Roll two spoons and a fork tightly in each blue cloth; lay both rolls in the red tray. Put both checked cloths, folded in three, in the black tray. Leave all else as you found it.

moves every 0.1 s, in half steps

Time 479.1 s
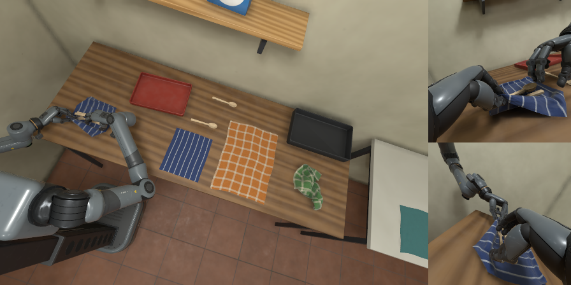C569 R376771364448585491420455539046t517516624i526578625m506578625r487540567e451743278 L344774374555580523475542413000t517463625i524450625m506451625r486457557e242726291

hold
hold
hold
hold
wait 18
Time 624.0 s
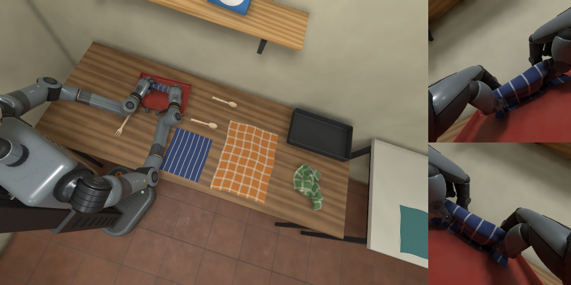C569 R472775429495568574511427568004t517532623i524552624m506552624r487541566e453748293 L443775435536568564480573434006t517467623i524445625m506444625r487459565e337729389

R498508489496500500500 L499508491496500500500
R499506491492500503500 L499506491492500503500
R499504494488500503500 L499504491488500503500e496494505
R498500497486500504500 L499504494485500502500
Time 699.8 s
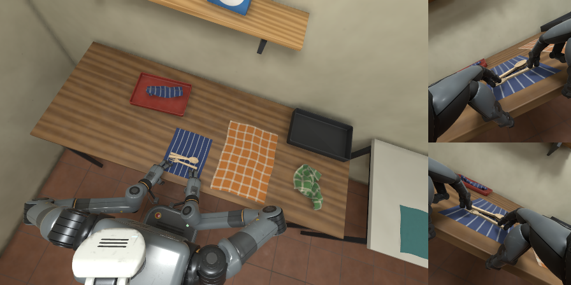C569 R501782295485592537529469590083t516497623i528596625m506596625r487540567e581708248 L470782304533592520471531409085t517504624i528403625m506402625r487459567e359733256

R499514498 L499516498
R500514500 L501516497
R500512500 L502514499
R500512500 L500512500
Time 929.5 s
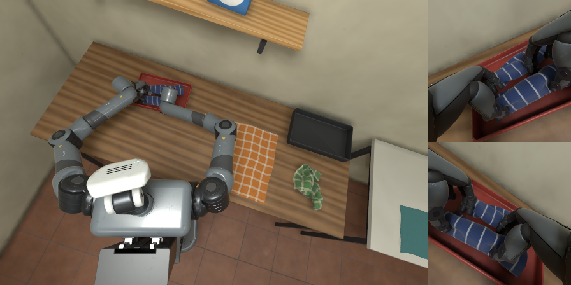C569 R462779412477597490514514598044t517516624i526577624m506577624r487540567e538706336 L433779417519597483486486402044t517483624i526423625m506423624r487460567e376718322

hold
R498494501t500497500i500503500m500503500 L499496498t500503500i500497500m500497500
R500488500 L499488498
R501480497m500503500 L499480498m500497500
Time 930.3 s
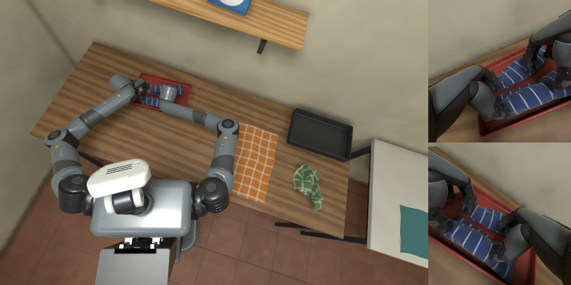C569 R462773412478597491513513598050t517514624i527580624m506580624r487540567e540704336 L433773416519597484486487402049t517486624i527420625m506420624r487460567e374716321

R501472494506500501500e515480502 L495474496506500499500
R503474493506500499500e515490498 L494474494504500500500
R503474493506500499500e514496496 L497474495504500500500
R504474495504500500500e512488500 L495472496506500499500
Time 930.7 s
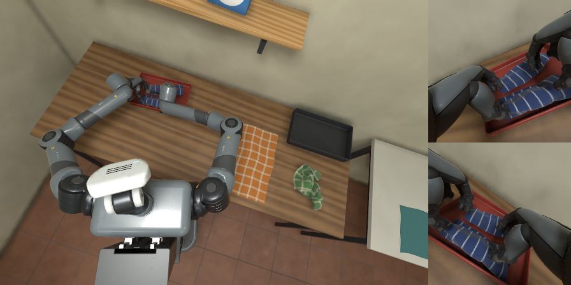C569 R462766410478598495514508599050t517514624i527580624m506580624r487540567e544701336 L431766415520597489486492401049t517486624i527420625m506420624r487460567e370715319

R503474493504500500500 L495474496507500500500
R501476494504500500500 L496476498
R502480496504500500500 L496480498503500501500
R501486497 L496486498
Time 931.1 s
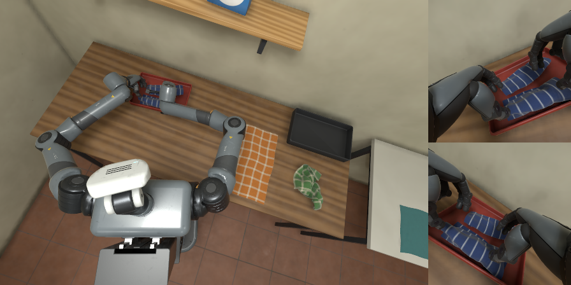C569 R463761409479598499514504599050t517514624i527580624m506580624r487540567e546699336 L430761415519598493486495401049t517486624i527420625m506420624r487460567e368714318

R502490499 L499492498502500499500
hold
L500498500
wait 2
R503502505503500501500t500495500i501505500m500505500 L503502505t500505500i500495500m500495500
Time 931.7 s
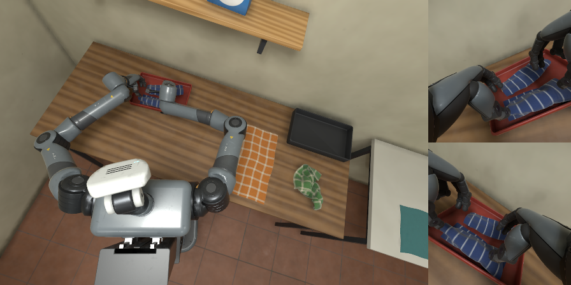C569 R463760409479598499514504599050t517514624i527580624m506580624r487540567e546698336 L430760415520598493486496401049t517486624i527420625m506420624r487460567e367714317

R505504511503498501500t500494500i501506500m500506500 L506504510502498499500t500507500i501493500m500493500
R507508519502496499500 L512508516502496499500
R510510524500496500500 L515510521503494501500t500504500
R511510529500496500500 L518510524
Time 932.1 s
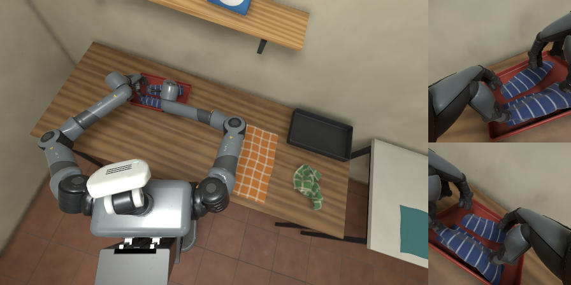C569 R464761413479598500511503599061t517508624i527585624m506586624r487540567e546699336 L432762418520598495489497401063t517493624i527414625m506413624r487460567e371715319

R511510529502496499500 L519510523502496499500
R510510527503494501500 L516510523502494499500
R511510526503494501500 L516510523
R511510526502496499500 L516508523503496501500
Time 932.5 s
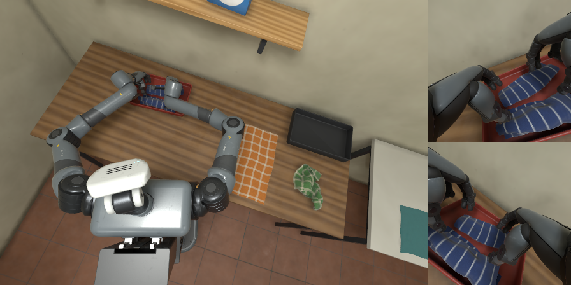C569 R467764419479598500507502600061t517508624i527585624m506586624r487540567e544700336 L436764423521598497492498400064t517493624i527413625m506413624r487460567e376716323

R511510526502496499500 L516510523502494499500
R510510527503496501500 L515510524502494499500
R510512527503496501500 L516512523503494501500
R509514523502494499500 L515516521
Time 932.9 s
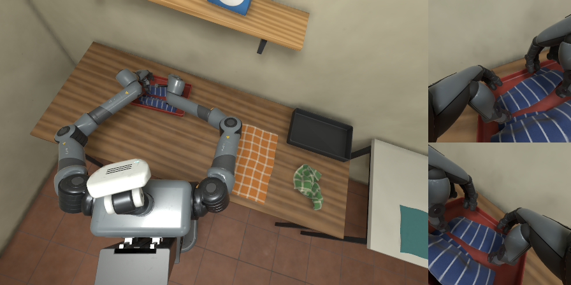C569 R469766424479598500505501600061t517508624i527585624m506586624r487540567e542701337 L439766428521598498495499400064t517493624i527413625m506413624r487460567e382717326

R507520519502494499500 L511520517502496499500e521500511
R504524514503496501500 L507524512502496499500
R503528508503498501500 L503528505503496501500
R500526504503498501500 L501526502
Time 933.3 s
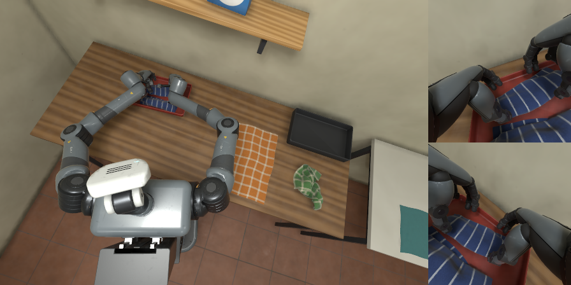C569 R470771428479598501501499600061t517508624i527585624m506586624r487540567e539703337 L441771431521598500498501400064t517493624i527413625m506413624r487460567e386718327

R499522503502496499500e491506501 L501522502
R501516502e494500501 L501516502
R501510502 L500512500502498499500
hold
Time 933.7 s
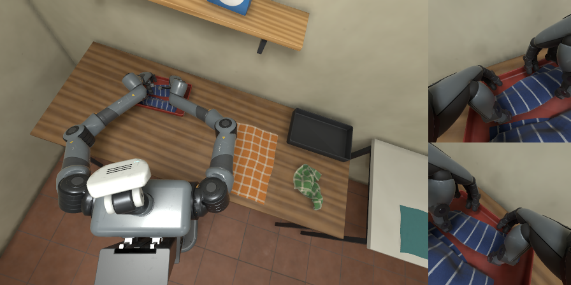C569 R470775429480598501499498600061t517508624i527585624m506586624r487540567e538704337 L442775432521598501499501400064t517493624i527413625m506413624r487460567e387720327

hold
hold
R500500500
hold
R500504500 L500504500
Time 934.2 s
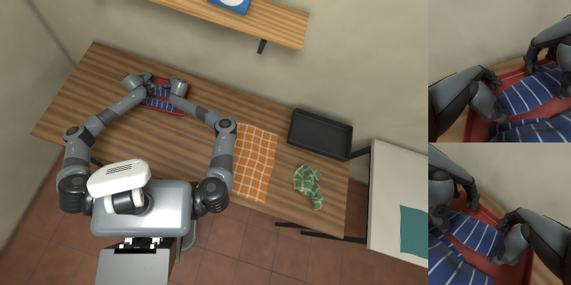C569 R470775429480598501499498600061t517508624i527585624m506586624r487540567e538705337 L442775432521598502500502400064t517493624i527413625m506413624r487460567e387720327

R500506500 L500508500
R500512500503500501500 L500512500
R500514500 L500514500503500501500
R500518500 L500516500
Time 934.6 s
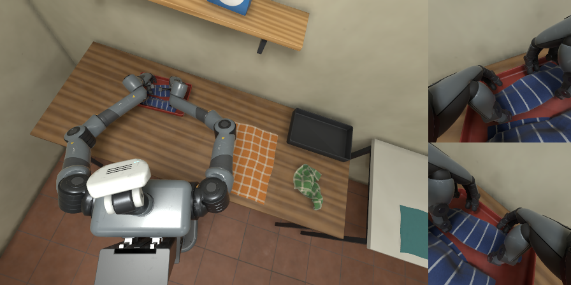C569 R470778429479598502499497600061t517508624i527585624m506586624r487540567e537706336 L441778432521598502500502400064t517493624i527413625m506413624r487460567e388721327

R500516500 L500516500
R500514500 L500514500
R500512500 L501512502
R500510500503500501500 L501510502
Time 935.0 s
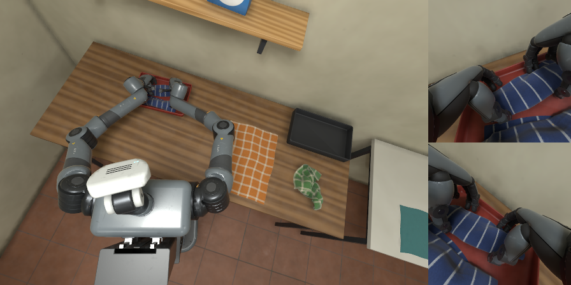C569 R470781429479598503499497600061t517508624i527585624m506586624r487540567e536708336 L441781432521598503499503400064t517493624i527413625m506413624r487460567e389722326

R500506500
hold
R500506500 L500504500
L500504500500500500500
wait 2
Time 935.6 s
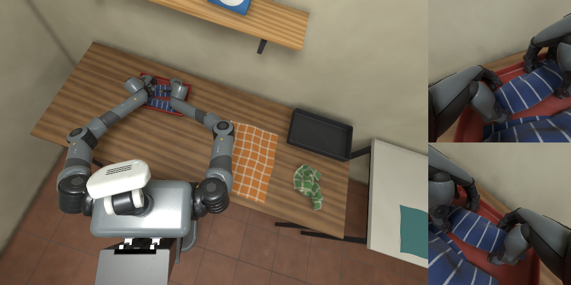C569 R470781429479598504499496600062t517508624i527585624m506586624r487540567e536709336 L442781432521598503499503400064t517493624i527413625m506413624r487460567e390722326

Lm500500501
Rt500505500i500496500m500497500 Lt500497500i500504500m500503501
R499506498t500510500i499490500m500491500 L499504498t500491500i499509500m500509500
R500506496t500513500i499487500m500488500 L500504496500500500500t500489500i499512500m500512500
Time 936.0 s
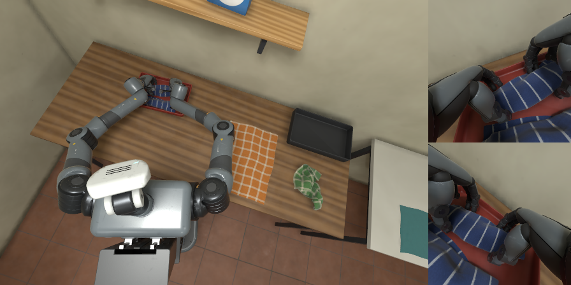C569 R470781429479598504499496600057t517509624i527582624m506583624r487540567e536709336 L442781432521598504499504400058t517491624i527417625m506415625r487460567e389722326

R500506496t500512500i499488500m500488500 L499504494t500489500i499512500m500512500
R501506497t500511500i499488500m500488500 L500504496502500499500t500490500i499512500m500512500
R502506496502500499500t500510500i499489500m500488500 L500504496t500490500i499512500m500512500
R502506496t500510500i500495500m500490500 L500504496t500490500i500505500m500512500
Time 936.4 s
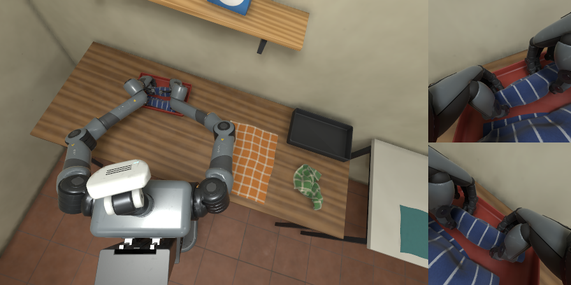C569 R470781428479598504499495600033t517519624i525569625m506569625r487540567e537709335 L442781430521598505499505400033t517480624i525432625m506430625r487460567e388723325

R501506494t500498500i499494500m500495500 L500506496t500489500i499506500m500506500
Rt500503499 L499506494500500500500t500494500m500506500
R502506496501500502500t500506498i500495499m500497499r500500498 L499506494t500497499i500501500m500504499
R501506494r500500497 L499506494500500500500t501492498i500504499m500508498r500500498
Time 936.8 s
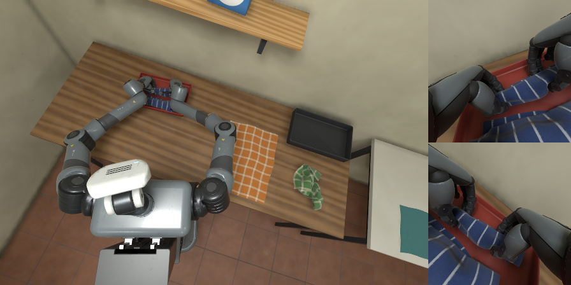C569 R470781427479598505499495600024t517523623i525564625m506564624r487540566e538709335 L442781429521598505499506400024t516475625i525436625m506433626r487460567e387724324

R501506494 L500508493t501491498i500505499r500500497
R500504496502500499500r500500497 L499506494m500508498
R500504496r500500497 L497506492r500500497
R501504494 L497506492500500500500r500500497
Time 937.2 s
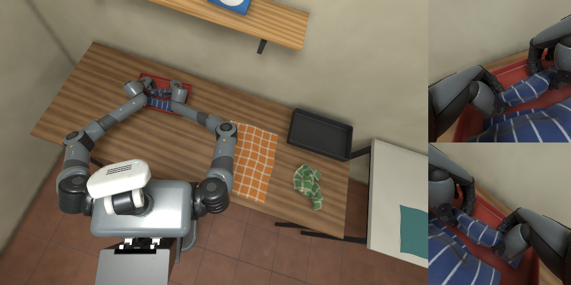C569 R470781426479598506499493600018t517527622i525563624m506562624r487540562e539710334 L442781428521598506499506400023t516475624i525438625m506434626r487460564e386724323

R501504494t500502500i500497499m500499500r500501498 L499508494
R501504494r500501498 L499508494r500499498
R500504496500500500500 L500508493r500499498
R501504497t501502500m500499500 L500508493500498500500
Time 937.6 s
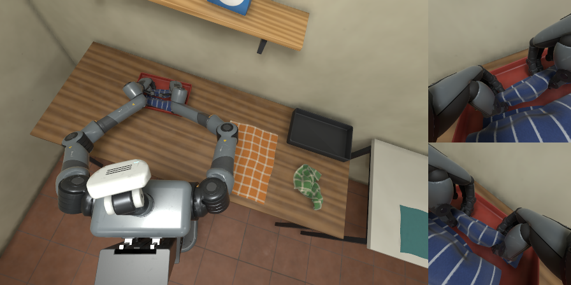C569 R470781425479598507499493600017t517528623i525562624m506561624r487541560e540710334 L442781427521597506499507400023t517475624i525438625m506434626r487459561e385725322

Ri500497500
Rt501502500
hold
Rt500503500i500496499m500498500
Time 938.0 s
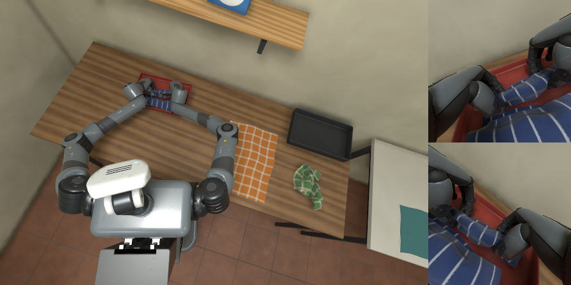C569 R470781425479598507499493600017t517528623i525562625m506561624r487541560e541710334 L442781426521597507499507400020t517474624i525439625m506435625r487459560e384725322

hold
hold
Rt500503499i500496499m500498500 Lt500494499
hold
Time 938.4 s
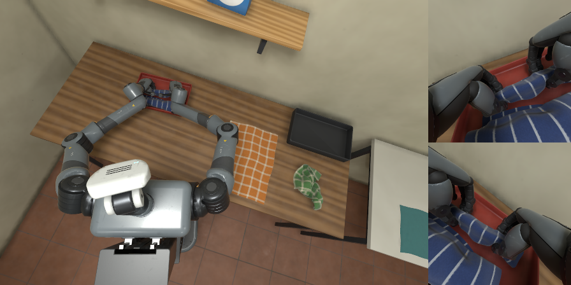C569 R470781425479598506499493600015t517529623i525561625m506560624r487541560e541710334 L442781426521597507499507400016t517471624i525440624m506437625r487459560e384725322

hold
Lm500504499
hold
R502504499500500500500
Lt501495499
Lr500500501
hold
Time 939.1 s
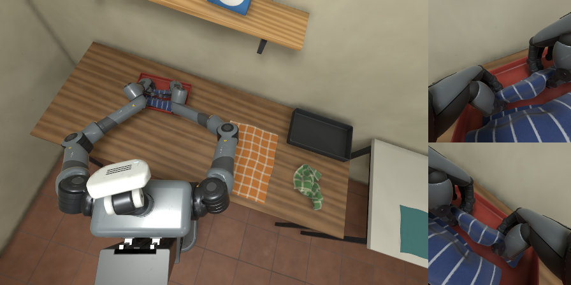C569 R470781425479598507499493600015t517529623i525561625m506559624r487541560e541710334 L442781426521597507499507400016t516471624i525440624m506437625r487459560e384725322

Lt501496499
Lr500500501
hold
hold
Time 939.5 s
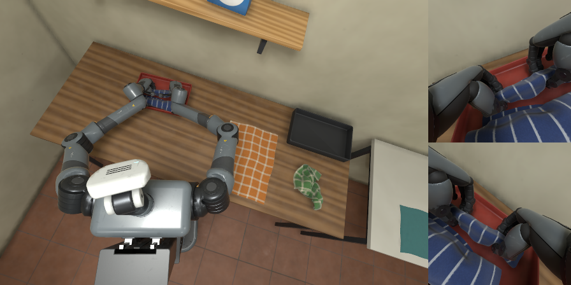C569 R470781425479598507499493600015t517529623i525561625m506559624r487541560e541710334 L442781426521597507499507400016t516471624i525440624m506438625r487459561e384725322

R501500502 L500500500t501494499
R501490502 L500490500m500504499r500500499
R501474502 L499476503
R500460500t500502500i500498500e513474506 L501460502t501496499
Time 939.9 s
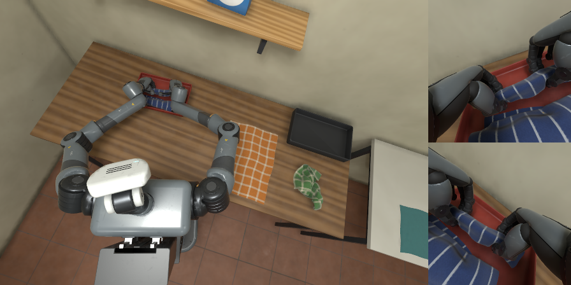C569 R470779425479598507499493600014t517529623i525560624m506559624r487541560e542709334 L442779427521597507500507400014t516470624i525440624m506439625r487459561e384725322

R501454497502500499500r500500501e515472505 L499452498503500501500e482480504
R500454496504500500500e517480501 L500452496r500500501
R499456494504500500500t500503500i500497499e517480501 L499454494504500500500t500497500m500502500r500500502
R500454496504500500500 L499454494504500500500t500498500r500500503
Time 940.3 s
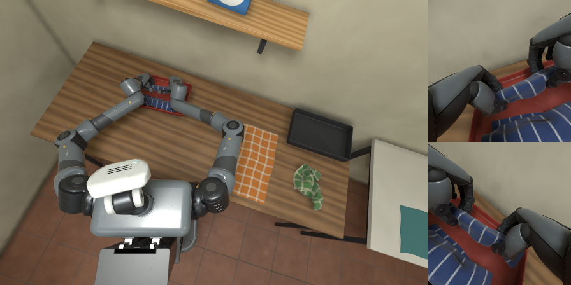C569 R471769425480597509499491600015t517529623i525560625m506559624r487541560e545704335 L442769426521597509499509400015t516471624i525440624m506439625r487459561e380721322

R498456489504500500500 L497458488504500500500
R500460481504500500500i500497499 L499460479504500500500r500501502
R501470471t500503499m500499500 L500470469503500501500
R502480461503498501500r500500501 L504480460503500501500r500501502
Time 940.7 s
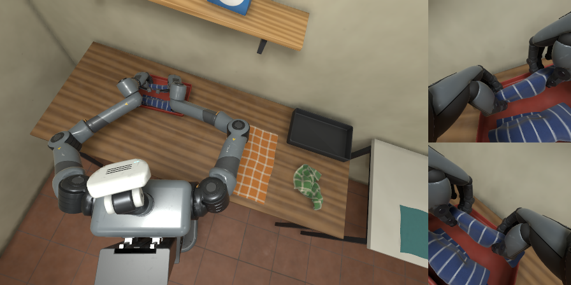C569 R470760420480597512499487599014t517529623i525560625m506558624r487541561e550701334 L441760421521597512500513401015t516471624i525440624m506439625r487460564e375720320

R504490457t500502500 L503492456
R505496455i500498500r500500502 L505494455502498499500
R505496455500498500500e528494488 L503496456
R503496456502498499500e527496486 L502496454
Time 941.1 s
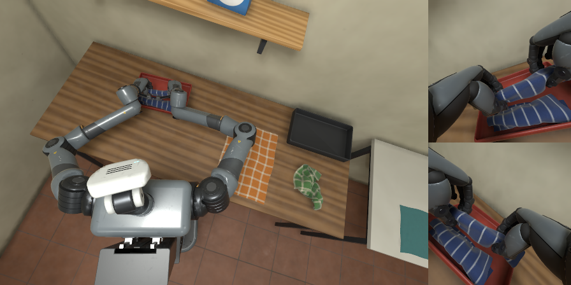C569 R471759411479597513498486599014t517529624i525560625m506558624r487541562e557701331 L442759411521597514501514401015t516471624i525440624m506439625r487460565e370722314

R503496456i500497499r500499501e523496488 L502496454503500501500
R505498455501498502500r500499501 L504496453
R505498455503498501500r500499502 L504498453500498500500
R505500455t500502500 L505500455500498500500
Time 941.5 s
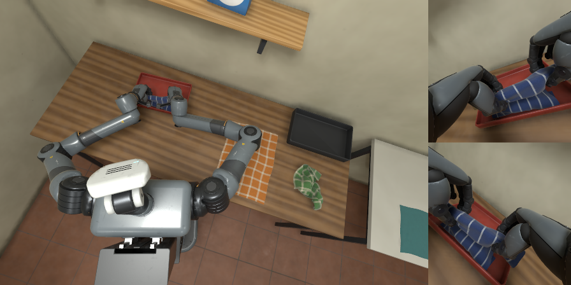C569 R472758401479597515497484599013t517529624i525559625m506558624r487540564e562701328 L443758401521597515502515401015t516471624i525440624m506439625r487460565e366724309

R503504456i500498500 L503504456e484502477
R501506457 L502506454e484500477
R500510455500498500500 L500510455500500500500e485504476
R503510456i500497499r500500501 L501512457
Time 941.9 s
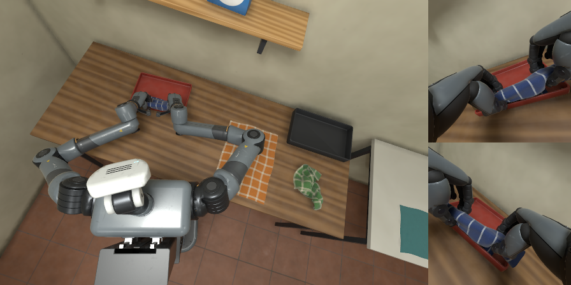C569 R472759393479597515497484599014t517529624i525560625m506558624r487540565e566702324 L443759393521596516502516401015t516471624i525440624m506439625r487460565e363725304

R503512456 L503512456500498500500
R501512457e513500490 L503510456
R501512457499498498500e513500490 L501510457
R501510457 L501510457
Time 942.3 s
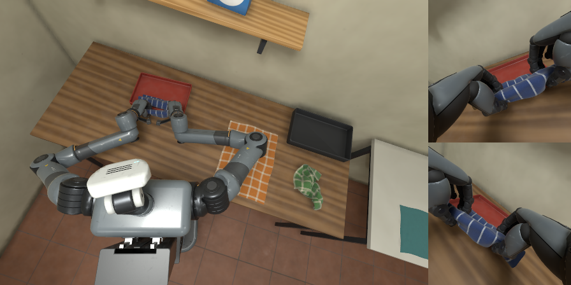C569 R473762382479597515495484599014t517528624i525559625m506558624r487540566e569703322 L444762382521596516503516401014t516471624i525440624m506440625r487460565e361727298

R501512460 L501510460
R502508466 L501510464
R502506473 L502508473
R503506482 L500506481
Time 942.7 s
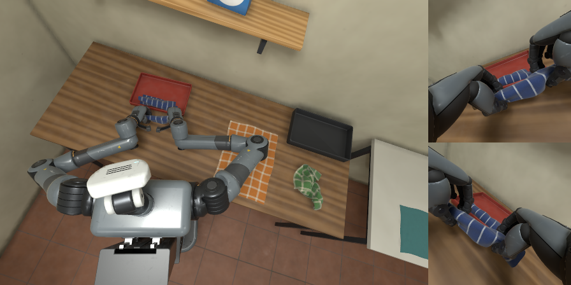C569 R473764375479597515495484599014t517528624i525559625m506558624r487540566e570706319 L444764376521596516503516401014t516471624i525440624m506440625r487460565e359728293

R501504490 L501502490500498500500
L500502496
hold
hold
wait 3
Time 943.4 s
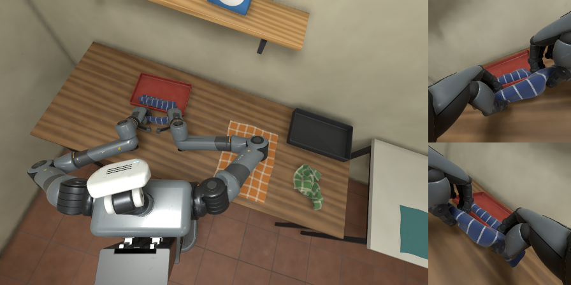C569 R473764374480597514495484599014t517528624i525559625m506558624r487540566e571706319 L444764374521596516503516401014t516471624i525440624m506440625r487460565e359728292

R500502496494500501500 L500502496493500500500
R499504491487500501500 L499504491486500500500
R500506486478500499500 L499506487477500500500
R501508483471498499500e497476511 L499508484472502501500e498482523
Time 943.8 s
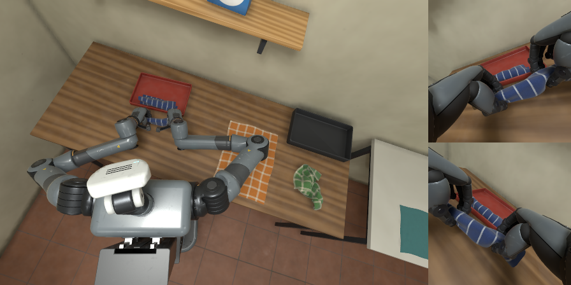C569 R473765373479597508495491599014t517528624i525559625m506558624r487540566e571705319 L444765373521597509504509400014t516471624i525440624m506440625r487460565e359727294

R500510481469498500500e496474512 L500508481469502500500e499482524
R497510480469500500500 L499510479469500500500e502486522
R497510480469500500500 L499510479468500501500
R499510479469500500500 L498510482468500501500
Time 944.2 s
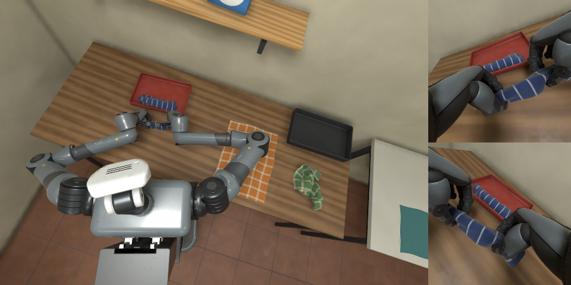C569 R473768367479596483495516599014t517528624i525559625m506558624r487540566e570700322 L444767367521597484503483401014t516471624i525440624m506440625r487460565e359724298

R500510481469500500500 L500510481469500500500
R501512483468500498500 L498512482469500500500
R499512484468500498500 L499512484469502500500
R500510486469500500500 L500512486469502500500
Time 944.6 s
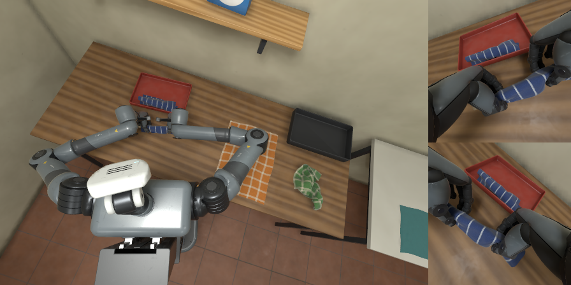C569 R473770363479591464495536593014t517528624i525559625m506558624r487540566e568699324 L443769363521591465503464407014t516471624i525440624m506440625r487460565e361724302

R502512487469500500500 L502512487469500500500
R502514487469500500500 L502512487469500500500
R502514487469500500500 L502514487469500500500
R502514487469498500500 L501512490469500500500
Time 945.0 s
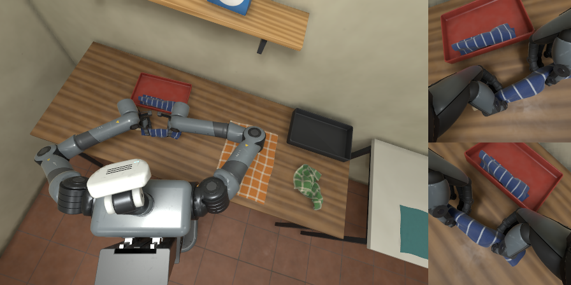C569 R473772359478578442495559581014t517528624i525559625m506558624r487540566e565699326 L444772359521579443503441419014t516471624i525440624m506440625r487460565e365724307

R501514490469498500500e480502513 L501514490469500500500
R501512494469500500500 L500514493471502502500
R501514497478500499500 L501516497478502502500
R500518500488500500500 L501516502487500501500
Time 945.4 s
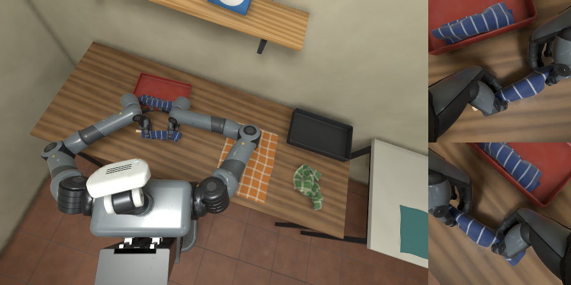C569 R473775357478565427495574567014t517528624i525559625m506558624r487540566e560701328 L444775357520566427503426433014t516471624i525440624m506440625r487460565e369725311

R502514503493500500500 L499514503
R500510504 L499510503497500499500
hold
hold
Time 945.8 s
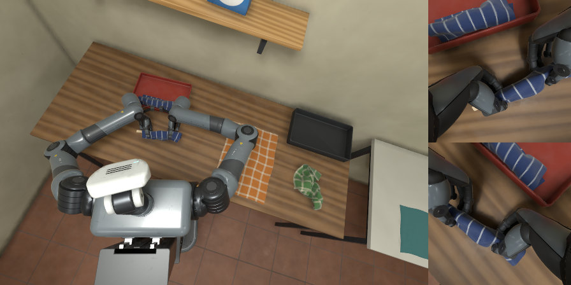C569 R473777357479562425495576564014t517528624i525559625m506558624r487540566e559702329 L444777357520563425503423436014t516471624i525440624m506440625r487460565e371725312

R500500500500500500500
L500500500
hold
R499500503 L499502503
R501502506 L500502507
R501504509 L500504512
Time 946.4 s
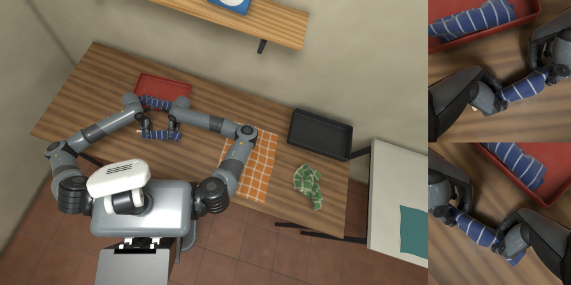C569 R473778358479562425495576564014t517528624i525559625m506558624r487540566e558703329 L444777358520563425503423436014t516471624i525440624m506440625r487460565e371725312

R500506512 L500506512
R500506514 L498506513
R500504514 L500506514
R500504514 L500504514
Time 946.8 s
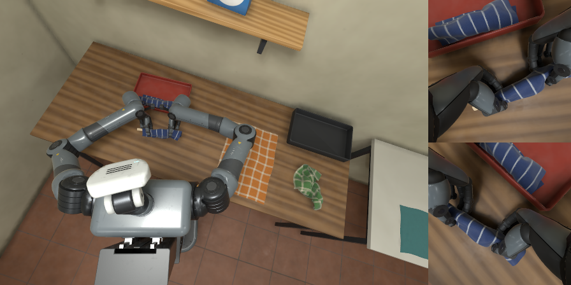C569 R473779361479562425495576564014t517528624i525559625m506558624r487540566e556703330 L444779361520563425503423436014t516471624i525440624m506440625r487460565e373725313

R500504514 L501504513
R500504514 L501504513
R501502513 L500504514
R501502513 L501502516
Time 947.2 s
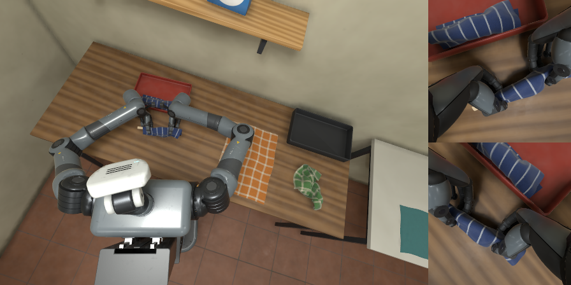C569 R473780364479562425495576564013t517529624i525559625m506557624r487540566e555704331 L444780364520563425503423436014t516471624i525440624m506440625r487460565e374725315

R500502514m500500501 L500502514
R501504513507500500500 L500502512507500500500
R501504509514500500500 L501502509514500500500
R500502504519500500500 L500502504519498500500
